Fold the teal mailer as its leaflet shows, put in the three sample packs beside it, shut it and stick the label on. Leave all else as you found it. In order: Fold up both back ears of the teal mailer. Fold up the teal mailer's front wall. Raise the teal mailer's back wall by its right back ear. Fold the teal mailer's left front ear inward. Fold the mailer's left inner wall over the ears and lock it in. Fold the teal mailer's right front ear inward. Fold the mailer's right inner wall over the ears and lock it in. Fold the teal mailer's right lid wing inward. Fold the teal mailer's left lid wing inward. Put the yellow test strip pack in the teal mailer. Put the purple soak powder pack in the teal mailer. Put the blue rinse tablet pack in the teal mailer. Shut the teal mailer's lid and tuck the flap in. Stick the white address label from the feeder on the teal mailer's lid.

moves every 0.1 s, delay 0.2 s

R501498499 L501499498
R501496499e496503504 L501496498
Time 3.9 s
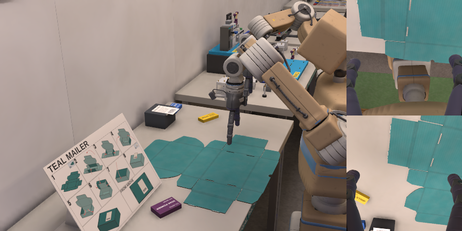C523 R575659661500600500468500405126t500426646i500574647e627580676 L548657574500600500532500595126t500575646i500426647e557578519

R501489498e493506510 L501489499e499493502
R501481498e492498509 L501481499e499486502
R501475499e495486503 L501475498e500481502
R501471498e498478498 L501471498e502479502
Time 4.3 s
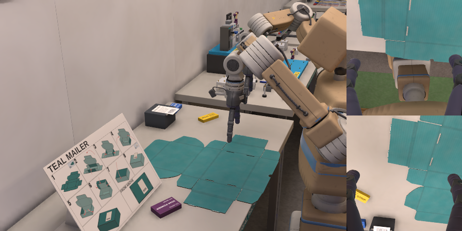C523 R575656661500600500468500405126t500426646i500574647e626581678 L548654574500600500532500595126t500575646i500426647e557576519

R501474498e498478498 L501475498e501480503
R500477498e498479498 L501478499e500481503
R500481499e497481500 L500481499e498484503
R501487499e497485501 L501487499e496488502
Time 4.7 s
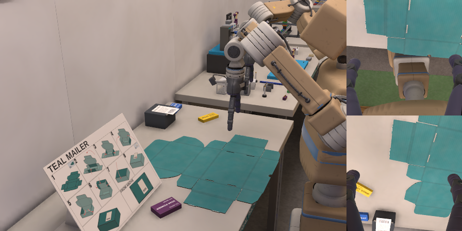C523 R575646661500600500468500405126t500426646i500574647e626574679 L548643574500600500532500595126t500575646i500426647e558568519

L501495498e496496502
hold
hold
hold
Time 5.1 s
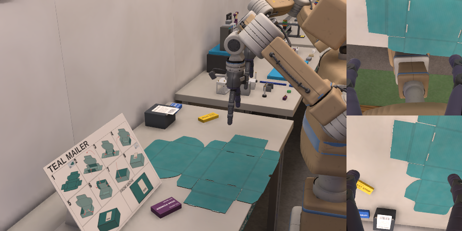C523 R575642661500600500468500405126t500426646i500574647e625568679 L548639574500600500532500595126t500575646i500426647e556563519

hold
R493504495501492500500t500505500i500495500e491495492 L492506494501492501500t500495500i500505500e497501496
R485511492502484500500e483492486 L484513489501484502500e494501492
R481514490502481499500t500505500i500496500e478495486 L479516486501481502500t500495500i500505500e492503491
R482515491502481499500t500504500i500496500e478501489 L480516486501481502500t500496500i500504500e490506493
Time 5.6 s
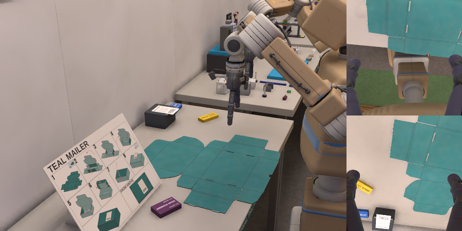C523 R573643661500600501476501403126t500428646i500571647e622566676 L545641573499600500524500597126t500572646i500429647e555563517

R483515492502481500500i500496500e478504490 L481516487501481502500i500504500
R483514492502481500500t500503500i500496500 L481516488501481502500t500497500i500504500
R483514491502481500500t500503500i500496500 L481516487501481502500t500497500i500504500
R483514490502481500500i500496500 L481515487501481502500t500497500i500504500
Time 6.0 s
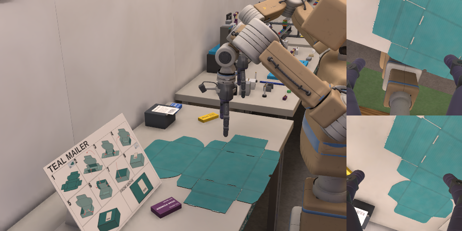C523 R566650657501600503500503400116t500433646i500566647e616566672 L537648568497600500500500600116t500567646i500434647e552565514

R483514491502481500500t500503500 L481515487500481502500t500497500i500504500
R482514491502481500500t500503500i500497500 L481516488500481502500t500497500i500504500
R482515491502481500500t500503500i500497500 L481516488501481503500t500497500i500504500
R483514491502481500500t500503500i500497500e480513490 L480516488501481503500t500497500i500504500
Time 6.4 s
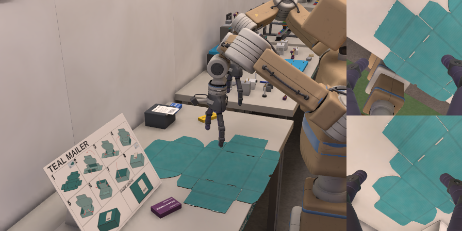C523 R558656654501600507529506404108t500437646i500561647e607568667 L529655563494600500472499596107t500563646i500439647e546570511

R484514491501481500500t500497500i500496500 L481516487501481502500t500503500i500504500
R483514492501481500500 L481515488501481502500i500504500
R483514492502481500500i500496500 L481515488501482502500i500504500
R483515492502481500500i500496500e481514487 L481516488501481502500i500504500
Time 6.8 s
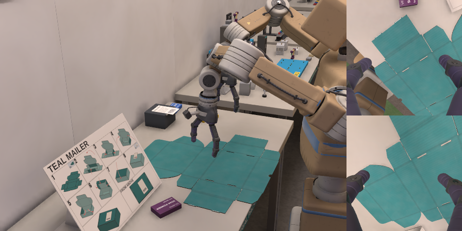C523 R549664650499600509558508419102t500438647i500557647e597574661 L519663557491600499443496582101t500562647i500444647e541577508

R483514492502481500500i500496500e482518490 L481516488500481503500i500504500
R483514492502481500500i500496500e483518489 L481516488500481503500i500504500
R483515492502481500500i500496500e484517487 L481516488501481502500i500504500
R483515492502481500500i500496500e484519487 L481516488501481502500i500504500
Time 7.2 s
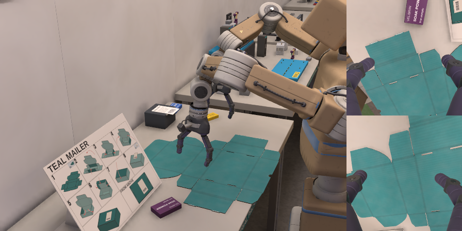C523 R542670647498599511576509436100t500436647i500553647e592578657 L511670552489599497424494565099t500564646i500448647e539582507

R483514491502481500500i500496500e485519486 L481515488501481503500i500504500
R485513492502482500500i500496500e487517486 L482514489501482503500i500505500
R491507495501489500500i500496500 L490508493500489501500i500505500
R498502498i500496500 L497502497i500505500
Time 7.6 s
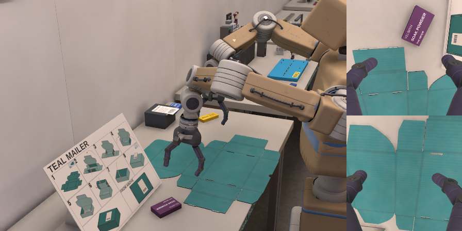C523 R533678643495599513592510463096t500436647i500548647e584587650 L502678547487599494408491538094t500564646i500453647e536590507

Ri500496500 Li500505500
R502498500500500501500i500496500 Li500505500
Ri500495500 Li500505500
Ri500495500 Li500505500
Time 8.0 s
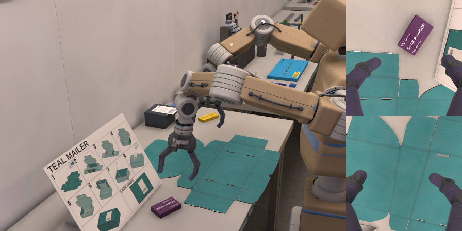C523 R532680642494599513595509470092t500436647i500544647e584588650 L500680545488599493406490532089t500564646i500458647e536591507

R502499500i500495500 Li500505500
Ri500495500 Li500505500
Ri500495500 L503498500i500505500
Ri500495500 L503497499i500505500
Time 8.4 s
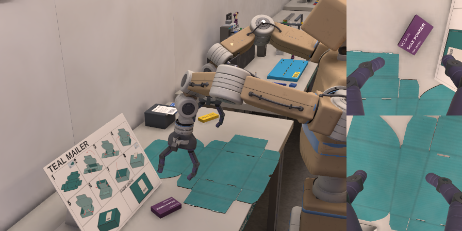C523 R532679642494599513595510470086t500436647i500538647e584587650 L500680545487599493406490532083t500564646i500465647e536591507

Ri500495500 Li500505500
Ri500495500 L502498499i500505500
Ri500494500 Li500506500
Ri500494500 Li500506500
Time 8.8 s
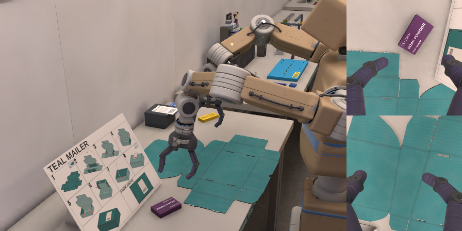C523 R532679642494599513595510470080t500436646i500533647e584587650 L500679545487599493406490532078t500564646i500470647e536590507

Ri500494500 Li500506500 B500499499
Ri500494500 Li500506500 B500495489
Ri500494500 Li500506500 B499487472
Ri500494500 Li500506500 B498480458
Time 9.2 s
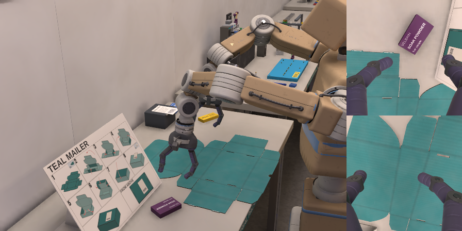C523 R532679643494599513595510470074t500436646i500527647e584587650 L500679546487599493406490532072t500564646i500476647e536590507

Ri500494500 Li500506500 B498478455
Ri500494500 Li500506500 B499482463
Ri500494500 Li500506500 B500490479
Ri500494500 Li500506500
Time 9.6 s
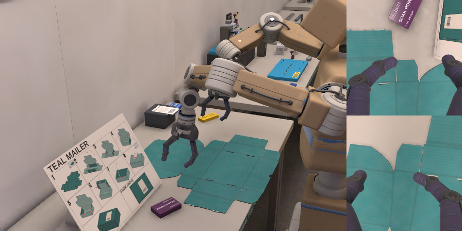C523 R547680662495599513590510458067t500436646i500519647e601587664 L504679570487599495410490543064t500564646i500484647e534590528

Ri500494500 L498500494501500500500i500506500
Ri500494500 Li500506500
Ri500494500 Li500506500
Ri500494500 Lt500485500i500507497
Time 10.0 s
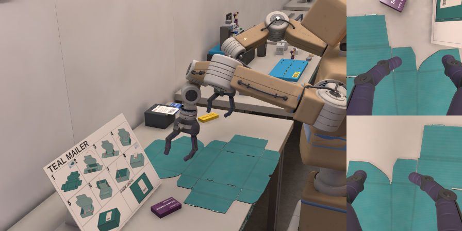C523 R549679664496599514590510457061t500436646i500513647e602587664 L504679572487599495411490545058t500564646i500490647e534590529

Rt500505500i500497499 Lt500488500i500503500
Rt500520500i500487494 Lt500488499i500501500
Rt500514500i500497500 Lt500492500
Rt500510499 L502499499t500493500
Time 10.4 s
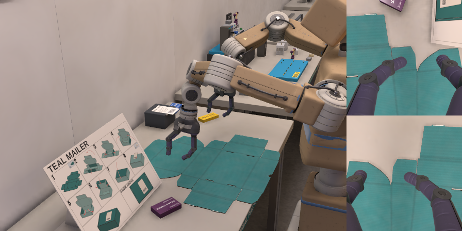C523 R549679665496599514590510457051t500439647i500506647e602587665 L504679573486599495411490545040t500552646i500496646e534590530

Rt500506499i500503502 Lt500494500
L501498499t500495500
Rt500505500 Lt500495500
Rt500505500 Lt500495500
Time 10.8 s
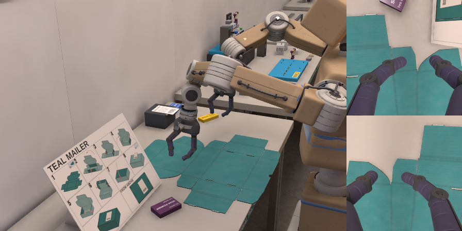C523 R549679665496599514590510457032t500455646i500504647e602587665 L504679573486599495411490545032t500544646i500496647e534590530

Rt500505500 Lt500495500
Rt500505500 Lt500495500
Rt500505500 Lt500495500
Rt500505500 Lt500495500
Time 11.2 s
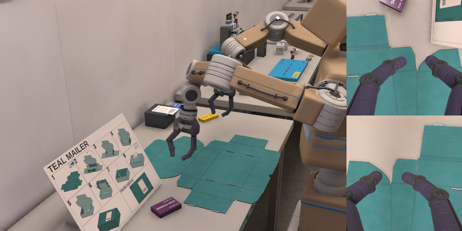C523 R549679665496599514590510457026t500461646i500504646e602587665 L504679573486599495411490545026t500538646i500496647e534590530

Rt500505500 Lt500495500
Rt500505500 Lt500495500
R502500500t500505500 L502500499t500494500
R502513501501500500500t500505500 L501514500499500501500t500494500
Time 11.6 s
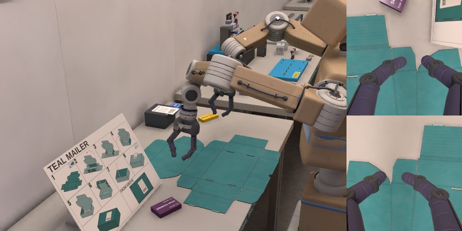C523 R549679665496599514590510457021t500466646i500504646e602587665 L504679573486599495411490545020t500533646i500496647e534590530

R502530503502500499500t500505500e490527498 L500530500498500501500t500494500
R502540504503500498500t500505500e488535496 L500540501497500501500t500494500
R502542504503500498500t500505500e489537495 L500542501497500502500t500494500
R502540504503500499500t500505500e490535494 L501540501498500502500t500494500
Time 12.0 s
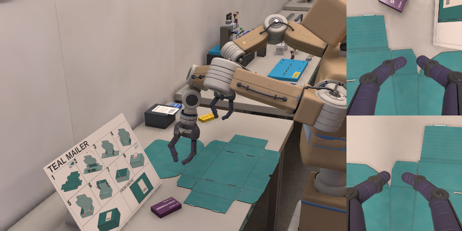C523 R549688666497599516590510457014t500473646i500504646e599596664 L503688573486599493411490545012t500525646i500496647e534597534

R503537503503500500500t500505500e493533493 L501538500498500502500t500494500
R502530501502500500500t500505500e495528492 L501531500t500494500
R502523500t500505500 L502523500t500494500
R500514496t500505500 L504513502500500501500t500494500
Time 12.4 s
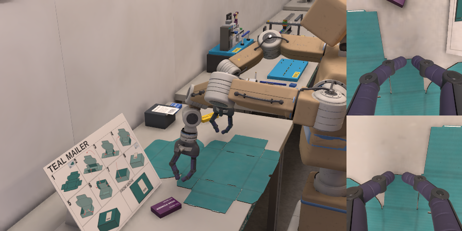C523 R550705667499598519590510457008t500479646i500504646e596609662 L503705574484598489412491546005t500517646i500496647e535609540

R497504491t500505500 L506504507t500494500
R498500493495500503500t500505500 L505500506505500497500t500494500e497507493
R500498498488500507500t500505500 L502498501512500493500t500494500e485502471
R500493497484499509500t500505500 L503493501516500491500t500491496i500511495
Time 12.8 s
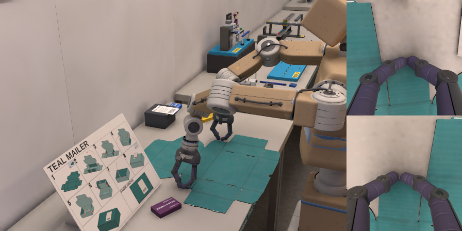C523 R549710666499598520590510457000t500485646i500502645e595612660 L504710575483598489412490546000t500511647i500497646e536612541

R500486495483499509500t500506500 L504487503517500491500t500481490i500524486
R498479491483499509500t500506500 L506480507518501491500t500476486i500531479
R495474486483499509500t500507499 L509474512518501491500t500474484i500534475
R491473479483499509500t500511495i500487494 L512473519517502491500i500534476
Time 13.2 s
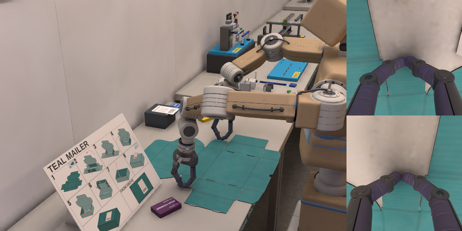C523 R549708666489599501589510455000t500488647i500504646e604610674 L504708575493599508410490543000t500508647i500497646e530611526

R488476473485498508500t500520489i500474485 L516476524515502492500
R485482468488498505500t500526484i500466476 L519482529510502494500t500476485
R485490465493498502500 L520490531505502495500t500476486
R486498465496498500500 L521498532
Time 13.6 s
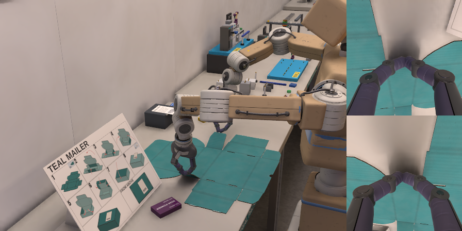C523 R546695661476595479587511452000t500492646i500502645e612606683 L506695581502595532409489540000t500507645i500497646e527607513

R487505466t500524486 L520505530500501498500
R488513468 L517508529t500477487i500532478
R490518471 L516507527t500483491i500525485
R489514474501500500500 L515512523499500501500t500489495i500516492
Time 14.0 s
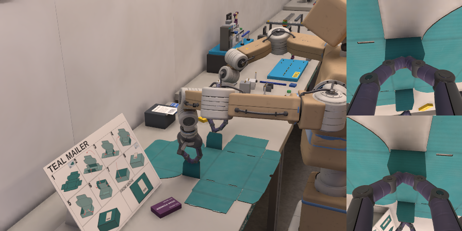C523 R539691649475593474587511453000t500493645i500502645e608606679 L513694593506594534409491541000t500507645i500497646e528608521

R491517476503500499500 L514518520498500502500
R493522481506500498500 L511522516495500503500t500486493i500520489
R494525484508500497500 L509525513493500504500t500483491i500523486
R497518491506500497500 L506518508495500504500t500480489i500527483
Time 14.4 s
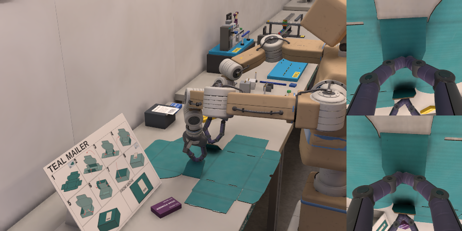C523 R535700638477594475588509453000t500492645i500502645e600612669 L518700603505594533409491541000t500508646i500497646e532612532

R500506496t500522487i500470479 Lt500478488i500529481
R501501499t500519490i500473483 L502501499t500476486i500532478
Rt500524486i500467477 Lt500475485i500533476
hold
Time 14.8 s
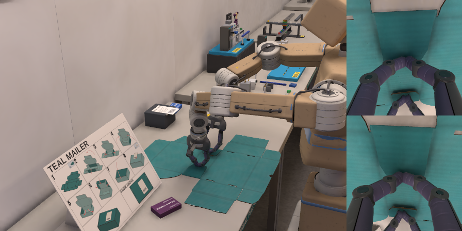C523 R533707634481597483588510454000t500493645i500502645e595615659 L520707607501597526410490542000t500507646i500497646e537616542

hold
R508486501497506497500t500522487i500469479 L503480490500494497500
R516471503495513494500t500511494i500483490 L506460482500488495500
R520462504494516493500t500496499i500505499 L508454482501485495500t500478487i500530479
R522462502494517493500t500489501i500516502e510477518 L511460486500483495500t500476485i500533476
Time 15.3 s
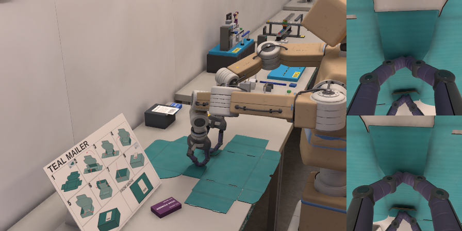C523 R535704634482597482585506448000t500492645i500502645e597612662 L520702605502596526407492537000t500507646i500497645e534612536

R523468499495517492500t500490501i500516502e508481513 L515476496499482494500
R524477495496516492500 L518493505499483494500
R526488489498517492500 L519504512499483494500
R528495484499517492500 L519508515499482493500
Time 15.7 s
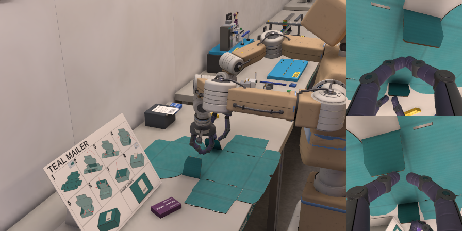C523 R544690635488597479570494429017t500482646i500515646e601605670 L525690602503596527401499513000t500507645i500497645e532608532

R528501481500517492500 L518510514499482494500
R529502480500517492500 L517511514499482494500
R529503479500517493500e499504500 L515511514498482495500t500479488i500530480
R529503480501517493500e497498498 L514511514498482495500t500485492i500521487
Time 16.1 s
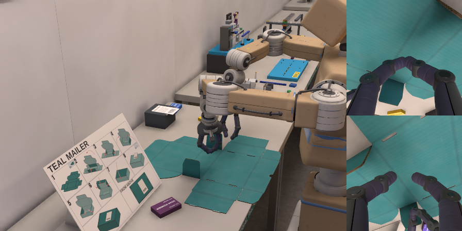C523 R554689630492598480552487415021t500481646i500519647e602606672 L532693607504596527401507490000t500507645i500497645e534612537

R529503480501517492500e495499495 L514511515499482495500t500492495i500512493
R529503480500517492500e497499495 L514511514499482495500t500499499i500502499
R529504479500517492500e495498495 L514511514499482495500t500500499i500501499
R529504480501517492500e494502493 L514512514499482495500
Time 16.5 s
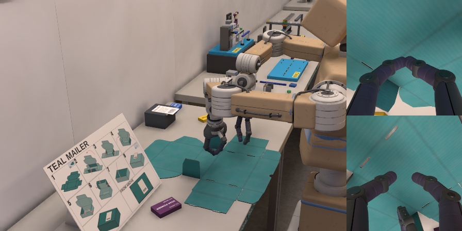C523 R566691622498599483527484405021t500481646i500519647e602606671 L537699614505597525408515464000t500508646i500497646e539617545

R528503480501517492500e494507493 L513511514499482494500
R529503479500518492500e494503494 L512510513499483495500
R528504479500517493500e495499492 L508506508500490497500
R527505480501517493500 L504501502
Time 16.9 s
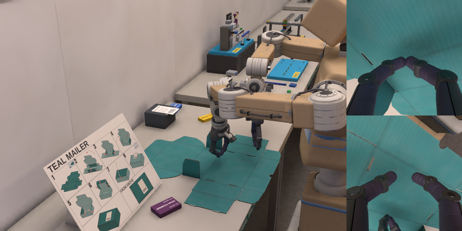C523 R578693614504599484501484401021t500481646i500519647e600607668 L543704621507597525423521440000t500510645i500496646e545622552

R524510480503517492500
R521516480505517492500 Lt500498499
R517523481507516492500e487515473
R513525483507514493500e487510470
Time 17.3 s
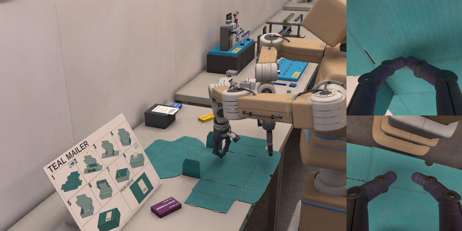C523 R590696606510598484474488404021t500481646i500519647e597609664 L545706623507596526429523433000t500510645i500496646e548623554

R507516489505508496500e491504478
hold
hold
hold
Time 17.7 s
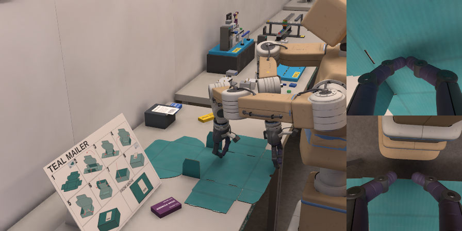C523 R596705600517598491456500410021t500481646i500519647e593613652 L545706623507596526429523434000t500510645i500496646e548623554

hold
Lt500497499
R501498499
L501499498
Li500503499
hold
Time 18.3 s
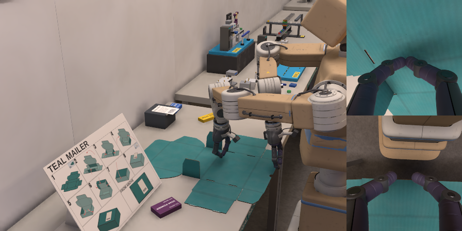C523 R596705600517598491456500410021t500481646i500519647e592613652 L545706623507596526429523434000t500509645i500495646e548623554

hold
R501509499 L502511499
R500517498 L504522499
R497514500 L504518499
R494504502 L505511500500500500500t500497500i500510496
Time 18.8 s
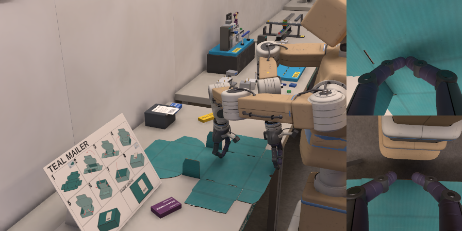C523 R596707600517598491456500410021t500481646i500519647e592614652 L545708623507596526429523434000t500509645i500495646e548624555

R494500505 Lt500488495i500524487
R495500505501501501500 Lt500480490i500535477
R497500503504501507500 Li500535477
R499499502507500514500t500499500 Lt500481490
